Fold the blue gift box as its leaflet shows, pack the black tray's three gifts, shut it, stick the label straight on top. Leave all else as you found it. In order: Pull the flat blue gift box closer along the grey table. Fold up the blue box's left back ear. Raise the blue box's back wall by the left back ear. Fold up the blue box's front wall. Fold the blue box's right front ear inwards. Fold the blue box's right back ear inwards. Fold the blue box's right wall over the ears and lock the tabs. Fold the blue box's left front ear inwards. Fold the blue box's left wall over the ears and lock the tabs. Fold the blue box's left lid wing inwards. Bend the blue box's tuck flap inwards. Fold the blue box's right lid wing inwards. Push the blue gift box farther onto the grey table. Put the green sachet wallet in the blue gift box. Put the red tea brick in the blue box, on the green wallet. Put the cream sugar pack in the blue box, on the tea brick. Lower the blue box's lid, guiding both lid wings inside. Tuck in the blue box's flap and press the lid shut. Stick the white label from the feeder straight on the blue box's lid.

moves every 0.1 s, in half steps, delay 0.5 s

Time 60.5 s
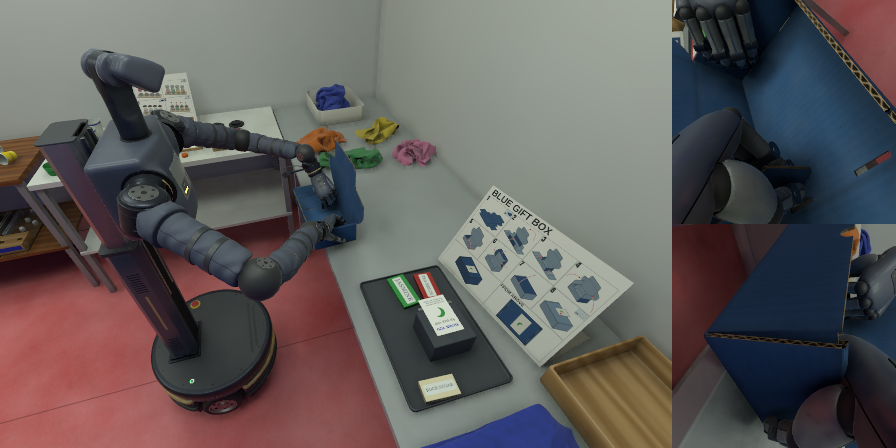C541 R500707474567571519473499596016t514530625i521562626m505561625r488561621l473563609e456641371 L486708521525595520461491592000t519464624i521452625m504456622r489458619l474451610e399662573

R504500501487498522500t507535482i499484493r500495498l500499500e529396569 Le501500498
R505496503489500520500e520414569 L501506504
R507492502488502518500t507532484e511448549 Lt502464482m501507496
R509490504490502517500e504482522
R507492502489502520500e503508510
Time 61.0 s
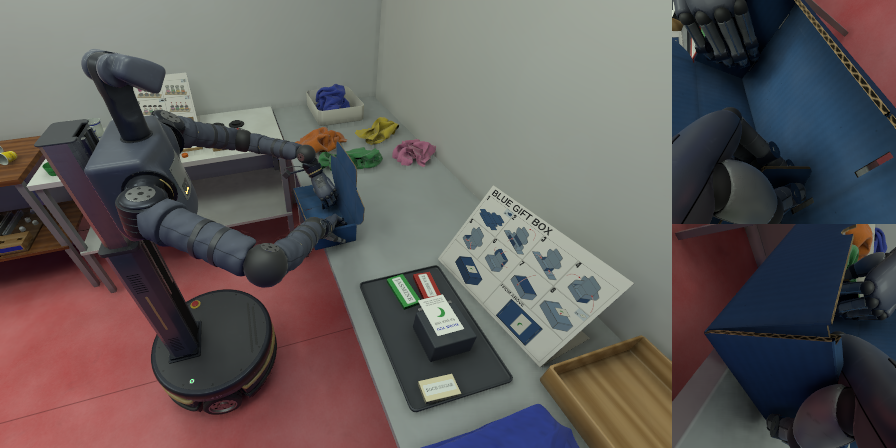C541 R500708472561578514473505596007t513535624i520557624m504557624r488557622l472558609e460631376 L486708521524595520461491592000t519464624i521452625m504456622r489458619l474452609e399662573

R505494503488504524500 Lm501508495l498499500
R503494503491504519500
R501498502 L500508500
hold
R500500500
